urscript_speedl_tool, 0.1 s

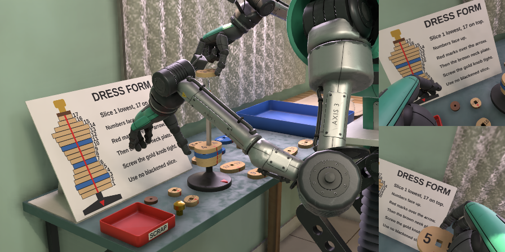R 44 199 1256, -24 92 -30, -79 -1 61, 31, tips 15 14 124, 15 76 125, 6 45 63, -10 42 56, -22 42 51. L -60 323 996, 24 92 30, 79 0 -62, 96, tips 15 12 123, 21 -106 124, 4 -106 125, -13 -107 122, -28 -104 102. Camera 496, -1 27 96, 100 2 0

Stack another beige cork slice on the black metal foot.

speedl(in_tool([0.122, -0.097, 0.031, 0.00, 0.00, 0.00]), a=5) # right
rq_move(213) # right
set_thumb([0.000, 0.000, 0.000]) # right
set_index([0.000, 0.000, 0.000]) # right
set_middle([0.000, 0.000, 0.000]) # right
set_ring([0.000, 0.000, 0.000]) # right
set_little([0.000, 0.000, 0.000]) # right
speedl(in_tool([0.000, 0.000, 0.000, 0.00, 0.00, 0.00]), a=5) # left
rq_move(0) # left
set_thumb([0.000, 0.000, 0.000]) # left
set_index([0.000, 0.000, 0.000]) # left
set_middle([0.000, 0.000, 0.000]) # left
set_ring([0.000, 0.000, 0.000]) # left
set_little([0.000, 0.000, 0.000]) # left
